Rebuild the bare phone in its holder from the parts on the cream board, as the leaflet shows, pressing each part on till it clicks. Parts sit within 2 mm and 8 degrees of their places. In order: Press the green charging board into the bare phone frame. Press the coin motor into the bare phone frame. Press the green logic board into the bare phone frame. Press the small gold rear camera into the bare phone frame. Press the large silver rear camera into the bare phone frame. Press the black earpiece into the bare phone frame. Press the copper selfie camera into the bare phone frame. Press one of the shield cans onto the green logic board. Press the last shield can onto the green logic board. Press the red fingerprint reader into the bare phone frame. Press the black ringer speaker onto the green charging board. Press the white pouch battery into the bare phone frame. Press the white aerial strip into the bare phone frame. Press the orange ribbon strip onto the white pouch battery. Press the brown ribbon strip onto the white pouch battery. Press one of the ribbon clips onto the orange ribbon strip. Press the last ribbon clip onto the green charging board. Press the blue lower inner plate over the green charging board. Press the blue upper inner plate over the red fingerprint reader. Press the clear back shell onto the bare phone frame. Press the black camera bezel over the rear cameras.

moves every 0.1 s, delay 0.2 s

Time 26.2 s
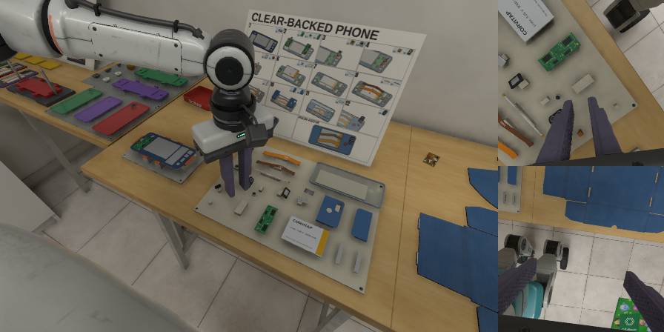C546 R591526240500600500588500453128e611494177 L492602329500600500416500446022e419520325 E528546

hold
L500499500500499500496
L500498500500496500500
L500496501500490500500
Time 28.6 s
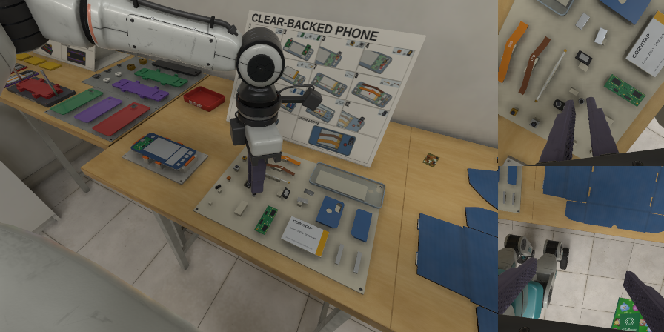C546 R591526240500600500588500453128e611494177 L502602332500600500525500403018e429517327 E528546

L501501500500483499500
L500500500500488500500
L499501500500495500500
hold
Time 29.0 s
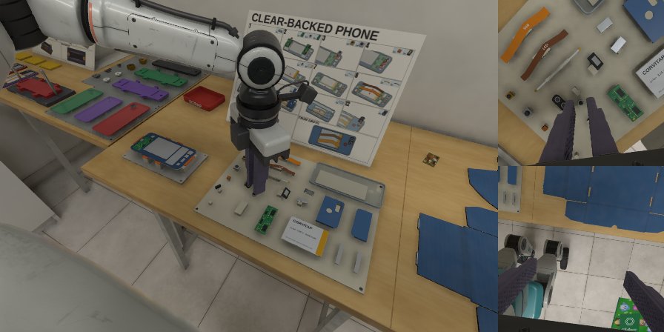C546 R591526240500600500588500453128e611494177 L502602332500600500551500414018e430516326 E528546

L500500500500500500500
hold
hold
L499506500500500500497
L498512500
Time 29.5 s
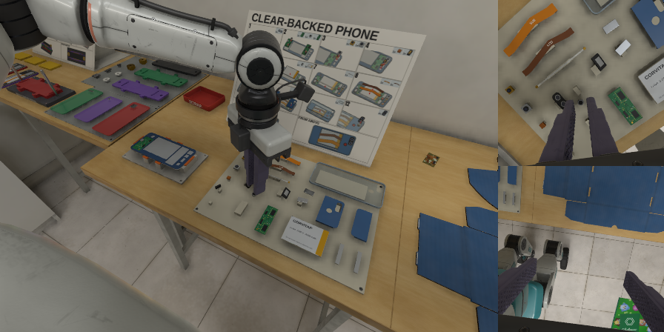C546 R591526240500600500588500453128e611494177 L502602332500600500553500415018e430516326 E528546

L499513500
L500511500
L500508500
L500505500
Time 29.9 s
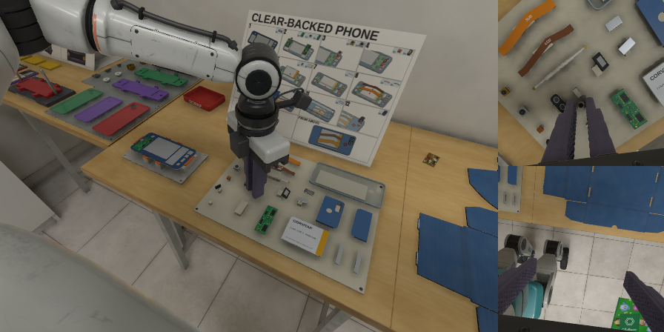C546 R591526240500600500588500453128e611494177 L502607332500600500553500415015e430518327 E528546

hold
L500500500
L500500500500500500485
hold
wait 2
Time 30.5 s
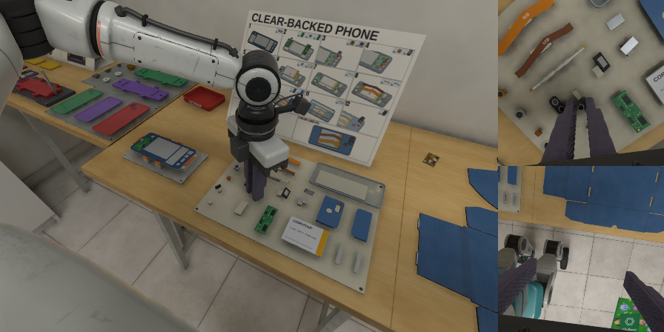C546 R591526240500600500588500453128e611494177 L502609332500600500553500416015e430519327 E528546

hold
hold
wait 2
L500493500
L499485500
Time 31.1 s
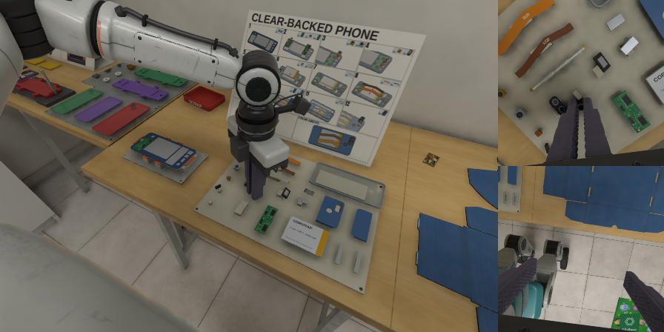C546 R591526240500600500588500453128e611494177 L502609332500600500553500415009e430519327 E528546

L497476501e493487495
L493470504
L482470512
L470475520
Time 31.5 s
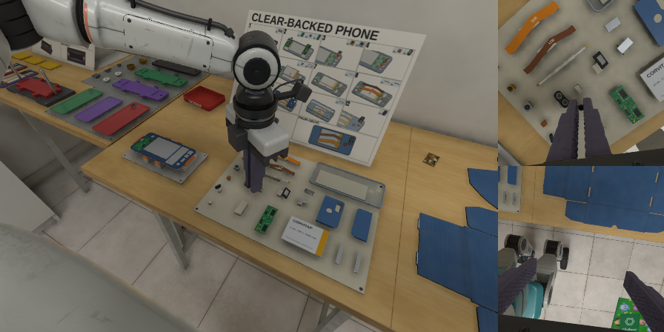C546 R591526240500600500588500453128e611494177 L500599333500600500553500415009e427514325 E528546

L461485526
L457494529e466506489
L455499530e468507488
L454500530e471509488
